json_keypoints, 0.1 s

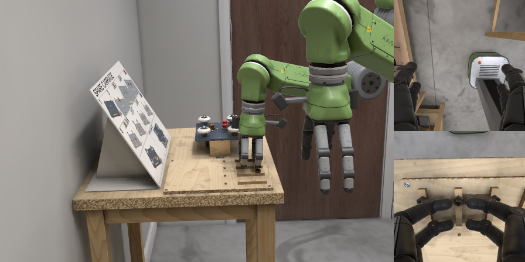R 476 -99 838, 9 0 -100, 1 100 0, 19, tips 18 -17 130, 18 18 130, -18 17 130, -18 -17 130. L 386 364 1009, 0 0 -100, 0 -100 0, 126, tips 18 74 147, 18 -74 147, -18 -74 147, -18 74 147. Base. Camera 584 1164 1336, 2 -95 -30, -100 -1 -5
{"right": {"points": [465.3, -98.8, 957.3, 475.5, -118.3, 837.8, 475.9, -79.6, 837.8], "thumb": [18.0, -17.1, 130.2], "index": [18.4, 17.7, 130.2], "middle": [-18.4, 16.7, 130.4], "ring": [-18.4, -16.8, 130.3]}, "left": {"points": [385.7, 363.9, 1128.9, 385.5, 291.0, 1008.9, 385.6, 437.1, 1009.0], "thumb": [18.4, 74.0, 146.6], "index": [18.4, -74.1, 146.5], "middle": [-18.4, -74.1, 146.5], "ring": [-18.4, 74.1, 146.5]}, "base": [0.0, 0.0, 0.000]}

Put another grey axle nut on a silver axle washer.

{"right": {"points": [465.0, -99.3, 953.6, 475.3, -118.8, 834.0, 475.7, -80.2, 834.0], "thumb": [18.0, -17.0, 130.2], "index": [18.4, 18.3, 130.3], "middle": [-18.4, 16.9, 130.5], "ring": [-18.4, -17.0, 130.5]}, "left": {"points": [385.3, 363.9, 1129.0, 385.2, 291.0, 1008.9, 385.3, 437.1, 1009.1]}, "base": [0.1, 0.0, 0.000]}
